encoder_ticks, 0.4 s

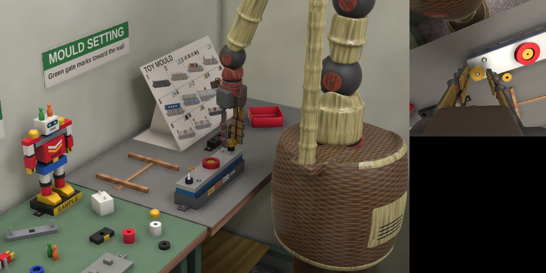R joints -20 -6 44 121 0 21 -162, 352 116 112, 0 0 -100, -2 100 0, 42. Torso joints 343. Base. Camera -1071 1474 1017, 68 -60 -42, -66 -75 0
1825,1984,2544,3420,2053,2291,207,42,343,0,0,2048

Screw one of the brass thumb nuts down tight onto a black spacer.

1826,1983,2543,3420,2052,2293,185,23,343,0,0,2048
